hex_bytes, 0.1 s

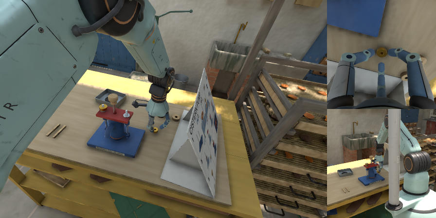R 20 495 481, 0 100 -1, 46 1 89, 37, tips 0 -27 147, 23 13 146, -23 13 147. Base. Camera 547, 7 63 77, 99 -11 0

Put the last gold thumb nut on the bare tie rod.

8017FE86C800800800DD080085F7E77857BA7DB87D7BA7CE800800800
